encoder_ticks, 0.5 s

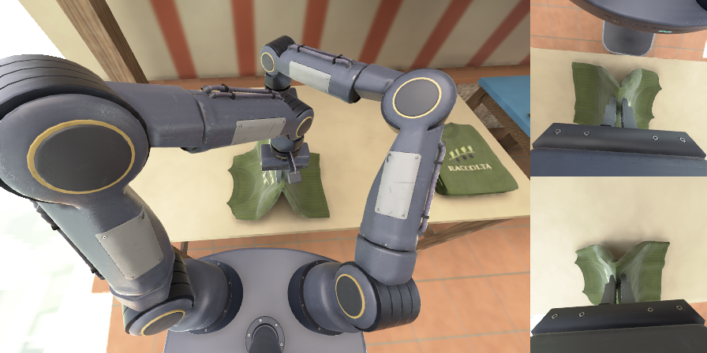R joints -6 51 35 68 -44 83 -139, 544 -30 229, 0 0 -100, 7 -100 0, 7. L joints -57 32 -15 102 -7 60 51, 343 -44 229, 0 0 -100, -7 100 0, 8. Torso joints 534. Base. Camera 41 0 732, 52 0 -86, 1 -100 0
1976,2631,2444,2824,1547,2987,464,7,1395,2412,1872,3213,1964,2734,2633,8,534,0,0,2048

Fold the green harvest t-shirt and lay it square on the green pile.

1950,2609,2452,2763,1565,3061,442,5,1380,2375,1874,3155,1963,2831,2641,5,534,0,0,2048
